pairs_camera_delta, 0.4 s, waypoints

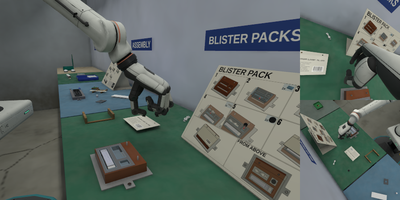R 2 59 641, -5 94 33, 100 3 6, 13, tips 24 42 155, 25 91 156, 9 62 105, -14 57 94, -30 55 85. Camera 321, 0 -97 -26

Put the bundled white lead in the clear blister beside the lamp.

position x=+84 y=-23 z=+116 rotation rx=+3.2 ry=+16.7 rz=+3.4 thumb thumb_x=+0 thumb_y=+1 thumb_z=+0 index index_x=+0 index_y=+0 index_z=+1 middle middle_x=+0 middle_y=+0 middle_z=+0 ring ring_x=+0 ring_y=+0 ring_z=+0 little little_x=+0 little_y=+1 little_z=-1
